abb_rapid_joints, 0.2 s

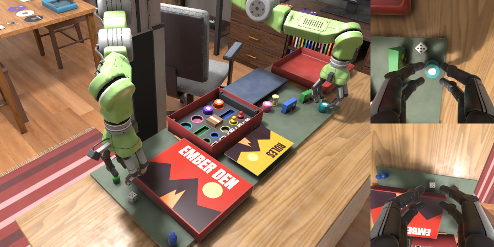R joints 36 -1 62 43 133 132 -93, 465 -446 930, 1 0 -100, -99 -16 -1, 29, tips 18 -22 147, 18 23 147, -18 22 146, -18 -22 146. L joints 11 37 23 29 144 108 -45, 641 329 860, 0 0 -100, 100 0 0, 32, tips 18 24 146, 18 -24 146, -18 -24 147, -18 24 146. Torso joints 759. Base. Camera 969 -731 1546, -55 54 -63, 70 71 0
T_ROB_R: MoveAbsJ [35.8,-0.8,62.3,42.8,133.2,131.7,-92.9], vmax, fine, tool0;
T_ROB_R: g_MoveTo 28.9;
T_ROB_R: Set_thumb [18.4,-22.2,146.7];
T_ROB_R: Set_index [18.4,22.7,146.8];
T_ROB_R: Set_middle [-18.4,22.4,146.3];
T_ROB_R: Set_ring [-18.4,-22.2,146.5];
T_ROB_L: MoveAbsJ [10.9,37.3,22.6,29.1,144.1,107.8,-45.5], vmax, fine, tool0;
T_ROB_L: g_MoveTo 31.6;
T_ROB_L: Set_thumb [18.5,24.0,146.3];
T_ROB_L: Set_index [18.4,-23.6,146.3];
T_ROB_L: Set_middle [-18.4,-24.0,146.7];
T_ROB_L: Set_ring [-18.4,24.1,146.3];
Set_torso [759.4];
Set_base [0.0,0.0,0.0];

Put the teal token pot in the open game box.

T_ROB_R: MoveAbsJ [35.8,-0.7,62.2,42.8,133.3,131.7,-92.9], vmax, fine, tool0;
T_ROB_R: Set_thumb [18.4,-22.7,146.4];
T_ROB_R: Set_index [18.4,22.8,146.5];
T_ROB_R: Set_middle [-18.4,22.5,146.3];
T_ROB_R: Set_ring [-18.4,-22.3,146.4];
T_ROB_L: MoveAbsJ [11.2,38.2,20.3,28.8,145.9,105.3,-44.9], vmax, fine, tool0;
T_ROB_L: g_MoveTo 31.7;
T_ROB_L: Set_thumb [18.5,23.5,146.4];
T_ROB_L: Set_index [18.4,-23.4,146.5];
T_ROB_L: Set_middle [-18.4,-23.6,146.2];
T_ROB_L: Set_ring [-18.4,24.4,146.4];
Set_base [0.1,0.0,0.0];
